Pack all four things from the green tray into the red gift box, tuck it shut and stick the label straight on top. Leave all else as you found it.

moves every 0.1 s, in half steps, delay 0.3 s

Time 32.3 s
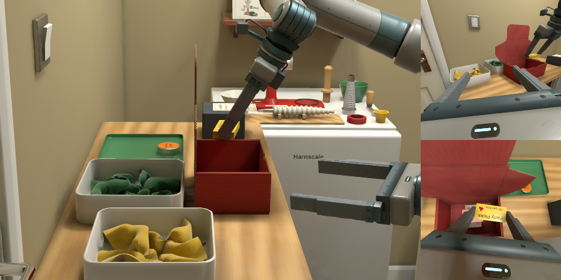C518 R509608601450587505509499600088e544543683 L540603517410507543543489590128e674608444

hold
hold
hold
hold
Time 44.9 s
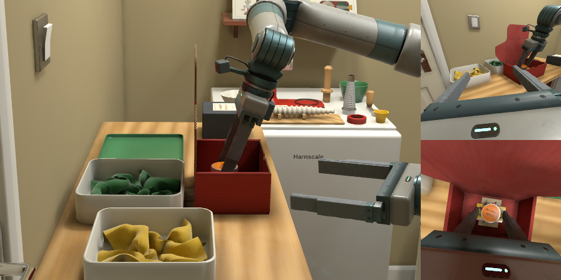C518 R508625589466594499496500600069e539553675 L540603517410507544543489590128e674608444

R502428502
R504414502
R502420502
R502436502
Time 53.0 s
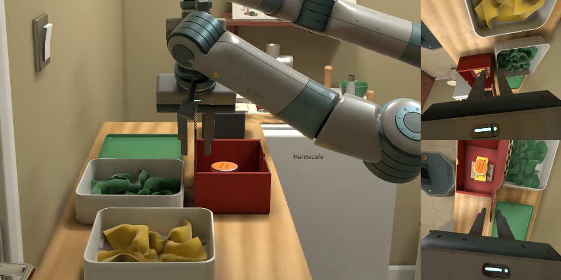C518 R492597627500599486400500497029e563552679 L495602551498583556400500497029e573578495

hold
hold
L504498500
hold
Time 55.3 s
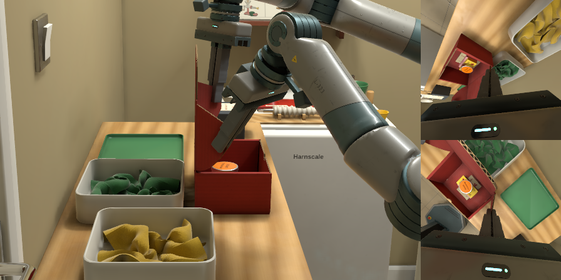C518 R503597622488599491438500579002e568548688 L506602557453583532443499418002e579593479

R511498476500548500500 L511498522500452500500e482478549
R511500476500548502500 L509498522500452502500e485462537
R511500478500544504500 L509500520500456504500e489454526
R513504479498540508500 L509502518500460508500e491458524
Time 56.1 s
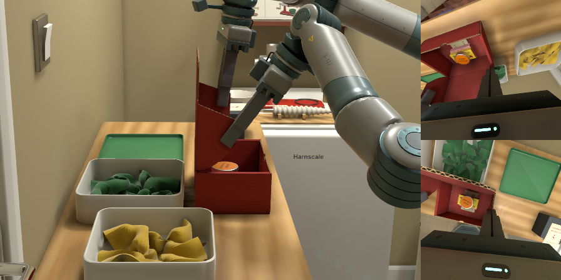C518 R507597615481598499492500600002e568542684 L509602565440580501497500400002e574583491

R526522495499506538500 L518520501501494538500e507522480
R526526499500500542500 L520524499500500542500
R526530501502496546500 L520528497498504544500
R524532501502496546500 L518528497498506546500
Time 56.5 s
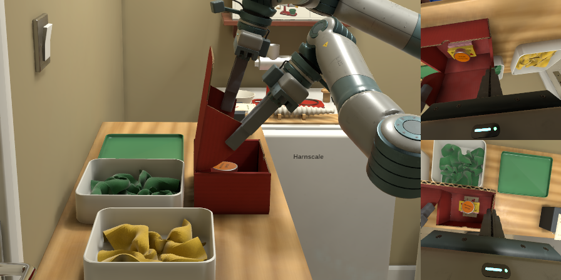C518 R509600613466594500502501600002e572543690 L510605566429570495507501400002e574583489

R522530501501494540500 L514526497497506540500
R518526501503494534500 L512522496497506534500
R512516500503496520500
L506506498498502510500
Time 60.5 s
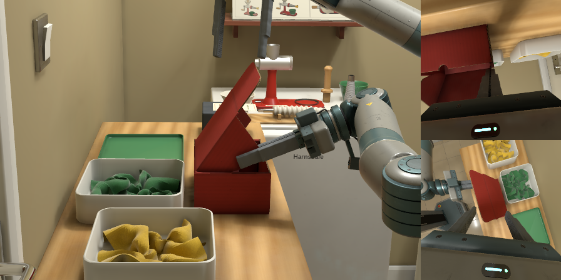C518 R512570602499594467404509528086e568538680 L514612566408538497503499400002e577595483

R496540454506470494500
R525540479504484498500e492514488
R542536494e499514528
R546540500
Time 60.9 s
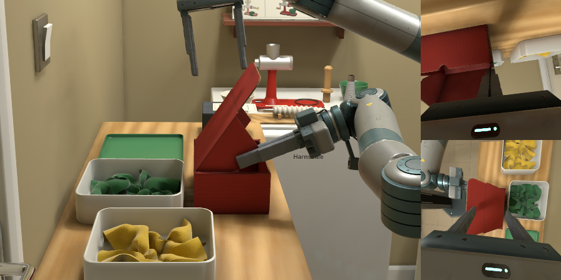C518 R505576590516595473401517500086e559541655 L514612565407538497503499400002e577595484

R544548500
R534556499
R524560499500500500488
R516560499
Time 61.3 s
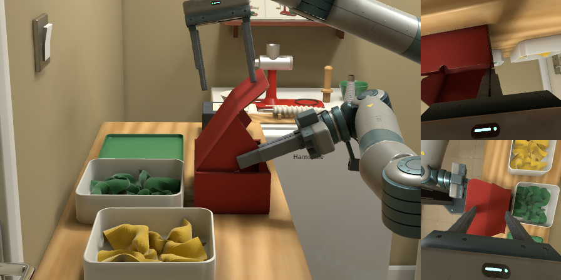C518 R512584589517595474401517497085e560543662 L514612566407537497503500400002e577595483

R508560502500500504486
R502552502500500510500
R494536502501500520493
R492522500501500526500
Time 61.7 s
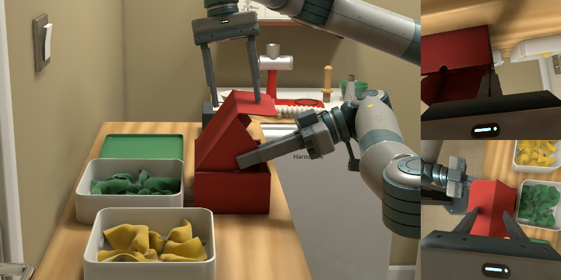C518 R514592589517595474401517497063e559548667 L514612565407537497503499400002e577595483

R492520500501500526495
R492516500501500524500
R494514500501500522500
hold
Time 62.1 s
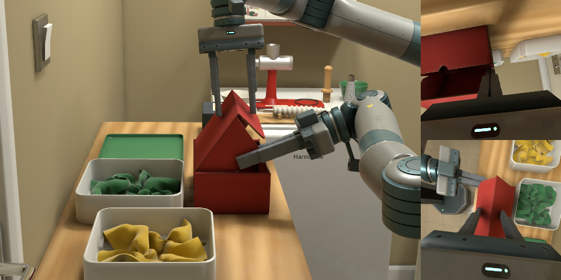C518 R513596589505597474400504497052e561549673 L514612565407537497503499400002e577595483

R498508500500500508500
hold
hold
hold
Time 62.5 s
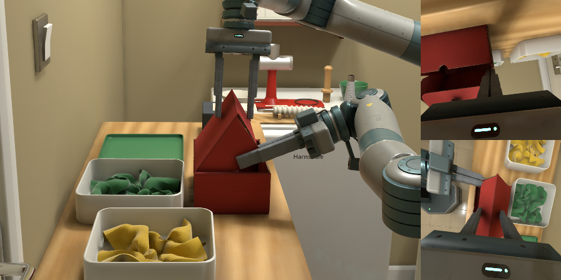C518 R512597590495597474400494497052e562549676 L514612565407538497503499400002e577595483

R500502500 L502498500502500500512
hold
hold
hold
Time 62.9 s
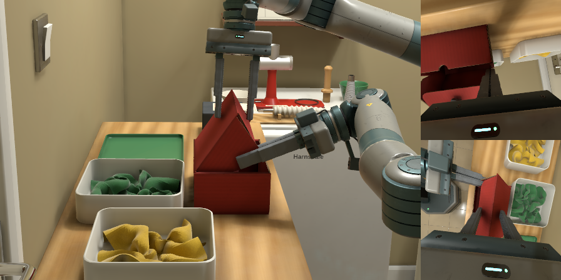C518 R512597590495597474400494497052e562549676 L514612566407538497503500400014e577595483

hold
L520492499
L546480498
L576468499
L594460498e494484510
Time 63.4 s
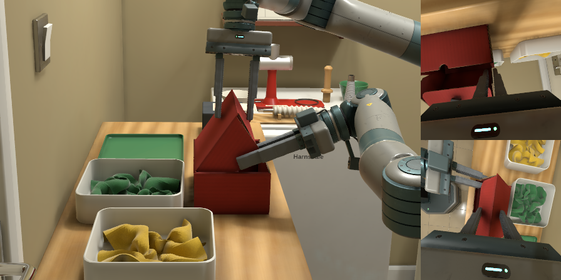C518 R512597590495597474400494497052e562549676 L515612566407538497503500400014e577595483

L587460473e501478486
Re500498498 L568462437e514476447
R504506500500502508500 L541470416
R510512500501502518500 L521476417
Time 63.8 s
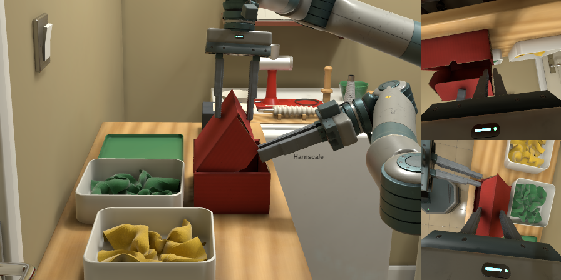C518 R512597590495596474400494497052e562549676 L529605564407538498503500400014e577593484

R516522501499502530500 L510486442498500500500
R522530501499500538500
R524536503500500544500 L502496490
R524538501500500546500
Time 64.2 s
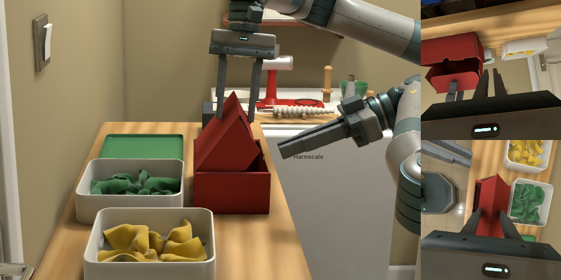C518 R513599590487596474401486497052e564549680 L533602552407538498503500400014e582590472

R520538501500500544500
R518534499499500540500
R516526499499498522500
R514518499500498498504
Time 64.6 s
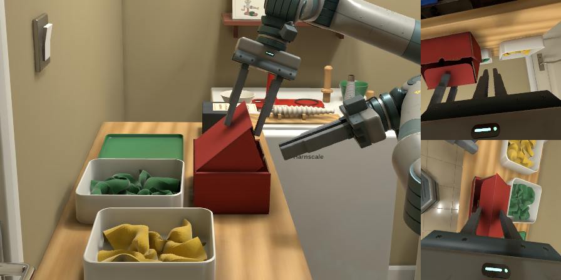C518 R517606590460588474409458498053e568551688 L533602551407538497503500400014e582590471

R514512499499500476500e496498492
R516508499501500462500
R514508499500500454500
R514508499502500452503
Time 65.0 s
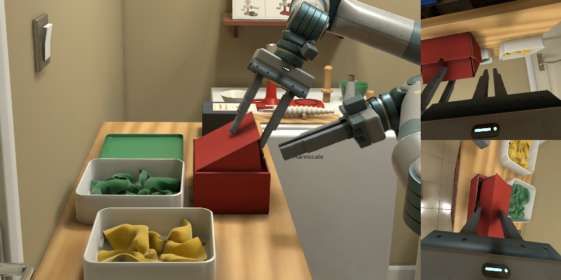C518 R520609590460588473409458497057e568553690 L533602551407538497503500400014e582590471

R514510499502500450500
R516512497502500452500
R514512497500500454500
R512514498498500458500
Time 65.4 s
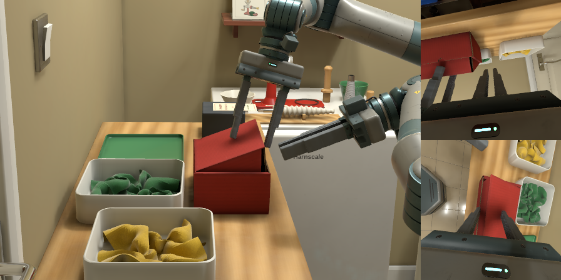C518 R521610590482595474402480497061e566553686 L533602551407538497503500400014e582590471

R508514498499500466500
R506516498499500476500
R504514498501500486500
R504510498
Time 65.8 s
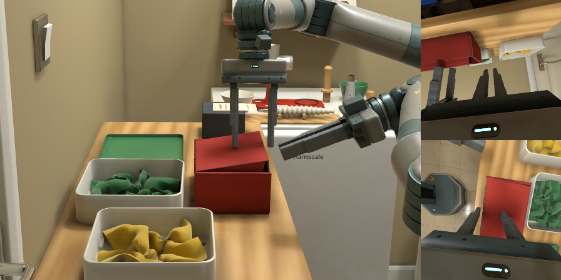C518 R523613590507596474400507497061e562556681 L533602551407538497503500400014e582590471

R504508498
R504504498
R504482498
R504452500500500500497
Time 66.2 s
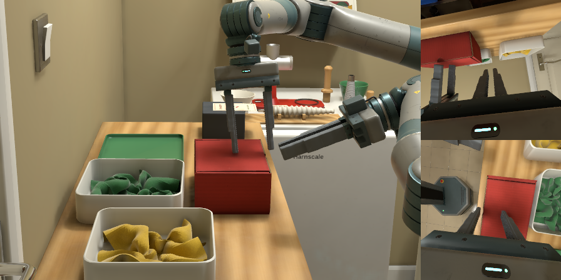C518 R523615590511596475401510497061e561557679 L533602551407538497503500400014e582590471

R507434524500500506500
R510432560503502516500e536460551 L504498498500500500486
R516452597505504528500 L492494506498506496500
R519476621507504534500 L479490517494514488500
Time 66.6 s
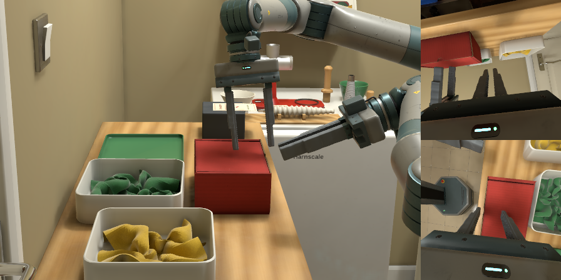C518 R523610591510596475401510497058e562555679 L533602551407538497503500400014e582590471

R521496631509504538500 L457484528489524478500
R521504633509504538500 L441478536485534471500e509444476
R521506635509504538500 L432474543485540465500
R521506635509504538500 L430470545483544463500
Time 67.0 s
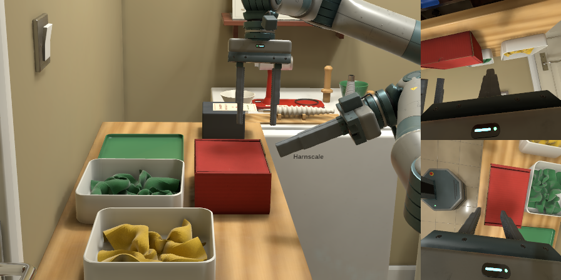C518 R525604609492597478400492500058e573551697 L530601553410543502496496400000e583587469

R523506635509506538500 L430470545483546461500
R521504635509506538500 L428468545483546461500
R523504635509506538500 L430468545483546461500
R523502633511504538500 L430466545483546463500
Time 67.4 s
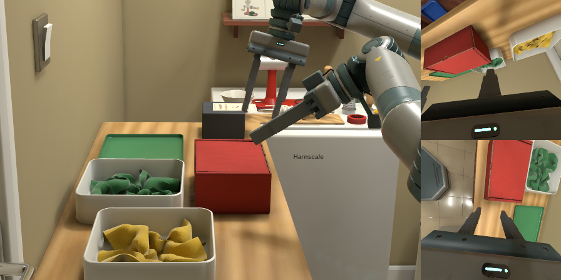C518 R529606635467593484406467502058e589556717 L516596561426565518468489406000e583576469

R523502629509504538500 L434468543485544465500
R521500623509504536500 L437468538485542465500
R520502617509504532500 L443470534485540469500
R520500605509504530500 L451474530487536472500
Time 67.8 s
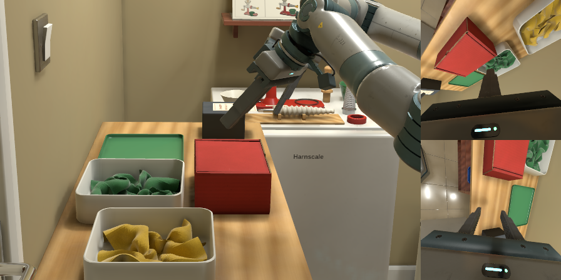C518 R531607655449585489414449502058e610566733 L505592568446580526445490417000e579567479

R518500597507504528500e611558532 L455476526487530476500
R518498595507504528500e617560526 L461480519489526478500
R520498607507504532500e631570519 L469482517489522482500
R522496609507504532500e635570513 L478486513491516486500
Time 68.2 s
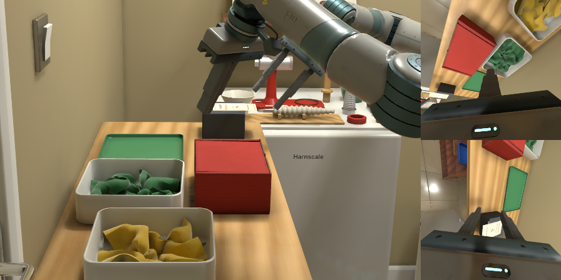C518 R534607674434575494425434501058e631576741 L495588574468590529427496432000e574559499

R522498595507504528500
R515498568505504520500
R507498534
R502498512 L500500494500500502500
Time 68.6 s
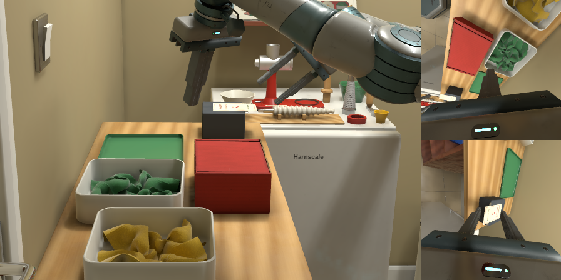C518 R537607694421561498439421500058e653588744 L491585577480594528420501440000e574552519

hold
L504498500
hold
hold
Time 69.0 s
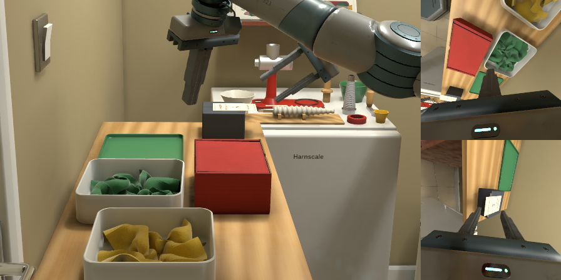C518 R537607697419559499441419500058e659590744 L490585576480594527420500440000e574552519

R484510499500498500500
R464522499
R450532502
R450534500
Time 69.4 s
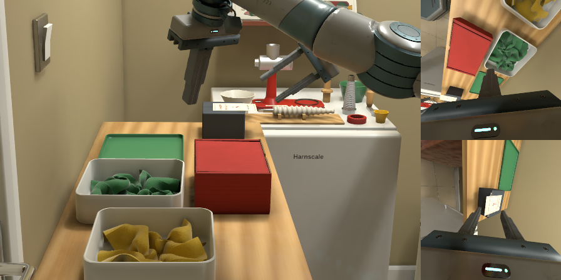C518 R537608697419559499441419500058e659590744 L490585576479594527420500440000e574552519

R454530500
R462526497
R476518497
hold
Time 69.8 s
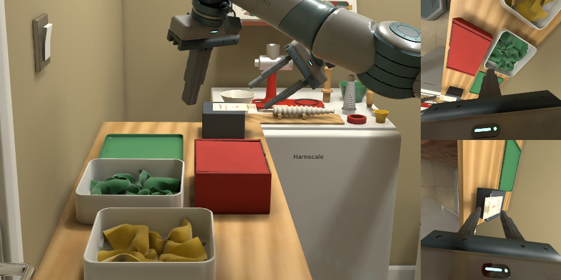C518 R528614697419559499441419499058e653587744 L490585576479594527420500440000e574552519

hold
hold
R502496498500500502460
R502496498500500502460
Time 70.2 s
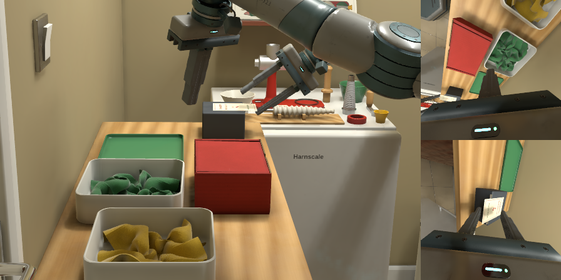C518 R525616697419559499441419499058e650586744 L490585576479594527420500440000e574552519

R502498500500500500460
R498498500
R502498500502500500500
hold
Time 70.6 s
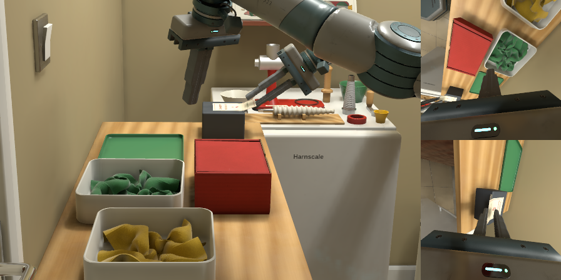C518 R525616697419559499441419499000e650586744 L490585576479594527420500440000e574552519

hold
hold
R500484498
R496470498
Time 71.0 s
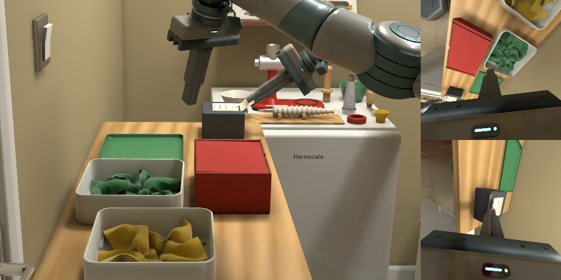C518 R525616697419558499442419499000e650586744 L490585576479594527420500440000e574552519

R488458498500500500500
R482456497
R480456499
R480456497
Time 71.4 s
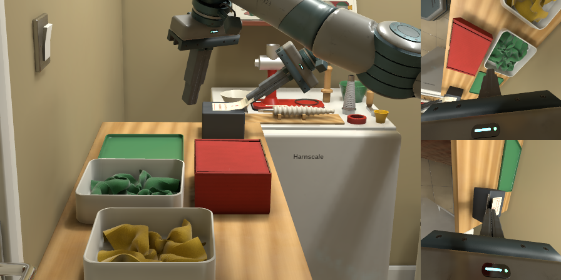C518 R524613697419559499441419499000e649585744 L490585576479594527420500440000e574552519

R484456499
R490450498
R502436498
R514422491
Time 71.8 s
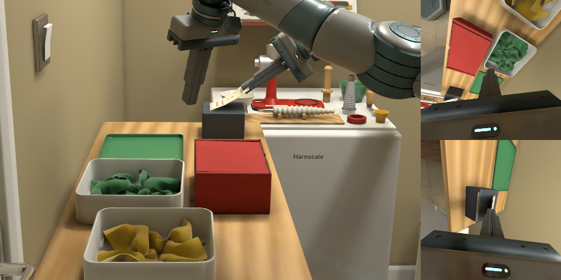C518 R520606697419559499441419499000e644583744 L490585576479594527420500440000e574552519

R517424461
R513436427
R504460392
R497480374
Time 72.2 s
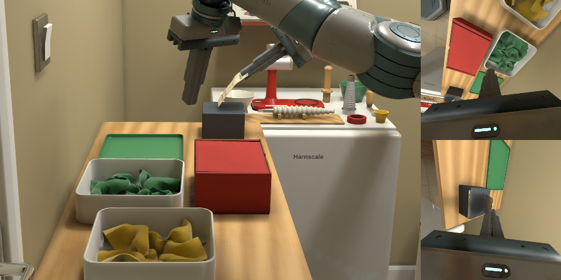C518 R521593694419559499441419499000e641581743 L490585577479594527420500440000e574552519

R495494364e399446470
R493500362500498500500
R493498362
R495500362
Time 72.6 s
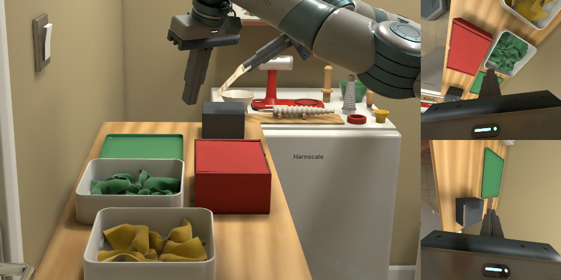C518 R521590676419559499441419499000e627574740 L490585576479594527420500440000e574552519

R495500360
R493500360e377442421
R493500360e379442410
R493500360e382444400
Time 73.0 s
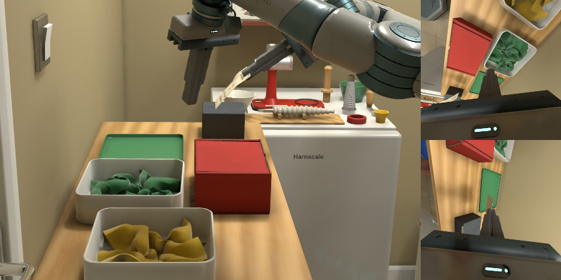C518 R519591650419559499441419498000e607564731 L490585576479594527420500440000e574552519

R495500360500498500500e386452390
R495500360e392458382
R493500360e399462376
R493500360e407468371
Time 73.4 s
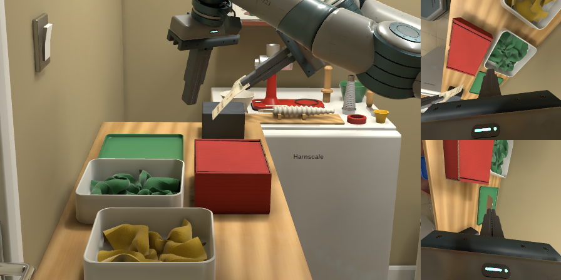C518 R518591630419559498441419498000e587554714 L490585576479594527420500440000e574552519

R493498360e417470369
R495498366e427478371
R496498388e444486390
R499500414e461492417
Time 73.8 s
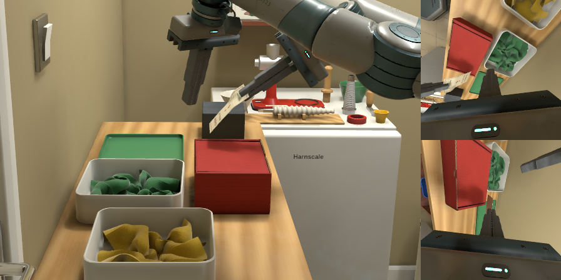C518 R517591607419559498441419498000e571548693 L490585576479594527420500440000e574552519

R500498450
R501498476
hold
hold
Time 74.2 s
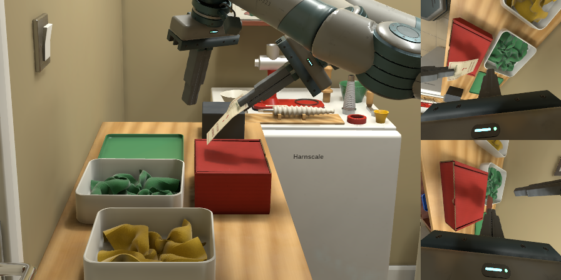C518 R516592591419559498441419498000e564545676 L490585576479594527420500440000e574552519

R504498498500498500500
hold
hold
R506522498 L514518511
